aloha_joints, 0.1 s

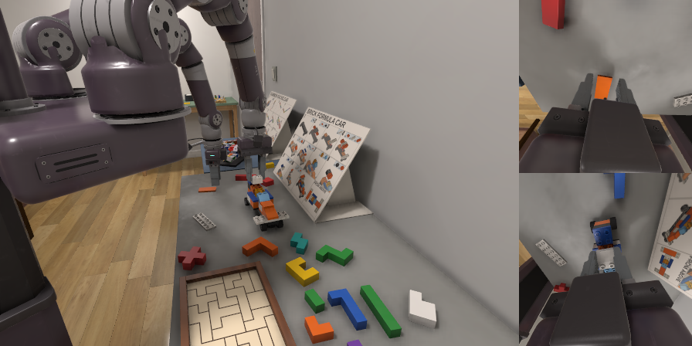R joints -23 54 29 70 0 28 -37, 467 -16 113, -2 -1 -100, 87 -49 -1, 30. L joints 1 66 25 72 -1 17 -45, 477 195 43, 0 0 -100, -70 -71 0, 45. Torso joints 845. Base. Camera -134 -589 447, 68 63 -37, 67 -74 -3
[0.011, 1.147, 0.438, 1.258, -0.012, 0.300, -0.778, 0.48, -0.403, 0.947, 0.514, 1.215, -0.005, 0.481, -0.647, 0.32, 0.845, 0.000, 0.000, 0.000]

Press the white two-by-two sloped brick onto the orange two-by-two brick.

[0.012, 1.147, 0.439, 1.258, -0.011, 0.299, -0.779, 0.48, -0.404, 0.946, 0.520, 1.217, -0.004, 0.465, -0.644, 0.00, 0.845, 0.000, 0.000, 0.000]
